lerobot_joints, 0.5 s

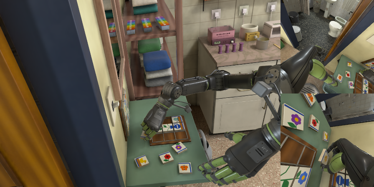R joints 32 60 -26 106 69 -56 -52, 538 -320 51, 53 -24 -81, 39 92 -1, 28, tips 15 17 125, 15 75 125, 7 45 63, -10 42 57, -22 41 51. L joints 108 39 -71 136 75 -93 155, 389 38 285, 29 -69 -66, -77 -58 27, 96, tips 15 12 123, 21 -106 124, 4 -106 125, -13 -107 122, -28 -104 102. Torso joints 397. Base. Camera 574 415 738, -3 -84 -54, -99 12 -12
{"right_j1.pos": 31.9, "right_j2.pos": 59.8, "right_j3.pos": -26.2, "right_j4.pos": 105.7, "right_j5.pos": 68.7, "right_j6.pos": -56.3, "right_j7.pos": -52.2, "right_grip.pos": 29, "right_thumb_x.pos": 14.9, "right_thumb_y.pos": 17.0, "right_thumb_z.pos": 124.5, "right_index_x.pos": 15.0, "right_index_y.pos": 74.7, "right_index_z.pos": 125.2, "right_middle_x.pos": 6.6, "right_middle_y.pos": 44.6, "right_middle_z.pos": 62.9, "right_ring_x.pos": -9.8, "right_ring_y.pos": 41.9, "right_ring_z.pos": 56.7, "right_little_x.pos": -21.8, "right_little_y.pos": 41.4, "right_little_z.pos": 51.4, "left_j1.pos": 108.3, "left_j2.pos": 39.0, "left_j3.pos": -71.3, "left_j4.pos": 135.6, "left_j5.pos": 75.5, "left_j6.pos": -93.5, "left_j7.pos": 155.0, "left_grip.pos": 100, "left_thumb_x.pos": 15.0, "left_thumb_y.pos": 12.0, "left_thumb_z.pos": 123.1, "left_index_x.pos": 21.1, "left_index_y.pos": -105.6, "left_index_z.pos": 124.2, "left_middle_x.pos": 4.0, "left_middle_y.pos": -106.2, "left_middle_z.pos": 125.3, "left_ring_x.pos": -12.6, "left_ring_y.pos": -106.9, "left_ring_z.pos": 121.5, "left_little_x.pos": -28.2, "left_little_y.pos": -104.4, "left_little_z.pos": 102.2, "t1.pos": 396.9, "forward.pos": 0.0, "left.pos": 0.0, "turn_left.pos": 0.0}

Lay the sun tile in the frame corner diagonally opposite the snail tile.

{"right_j1.pos": 30.8, "right_j2.pos": 50.9, "right_j3.pos": -27.4, "right_j4.pos": 118.6, "right_j5.pos": 27.5, "right_j6.pos": -78.8, "right_j7.pos": -4.2, "right_grip.pos": 13, "right_thumb_x.pos": 15.3, "right_thumb_y.pos": 27.8, "right_thumb_z.pos": 122.9, "right_index_x.pos": 16.1, "right_index_y.pos": 65.0, "right_index_z.pos": 123.8, "right_middle_x.pos": 6.6, "right_middle_y.pos": 44.1, "right_middle_z.pos": 63.5, "right_ring_x.pos": -9.8, "right_ring_y.pos": 42.7, "right_ring_z.pos": 55.8, "right_little_x.pos": -21.7, "right_little_y.pos": 42.2, "right_little_z.pos": 50.5, "left_j1.pos": 108.2, "left_j2.pos": 39.0, "left_j3.pos": -71.4, "left_j4.pos": 135.5, "left_j5.pos": 75.4, "left_j6.pos": -93.5, "left_j7.pos": 155.0, "left_grip.pos": 100, "left_thumb_x.pos": 15.0, "left_thumb_y.pos": 12.0, "left_thumb_z.pos": 123.1, "left_index_x.pos": 21.1, "left_index_y.pos": -105.6, "left_index_z.pos": 124.2, "left_middle_x.pos": 4.0, "left_middle_y.pos": -106.2, "left_middle_z.pos": 125.3, "left_ring_x.pos": -12.6, "left_ring_y.pos": -106.9, "left_ring_z.pos": 121.5, "left_little_x.pos": -28.2, "left_little_y.pos": -104.4, "left_little_z.pos": 102.2, "t1.pos": 397.0, "forward.pos": 0.0, "left.pos": 0.0, "turn_left.pos": 0.0}
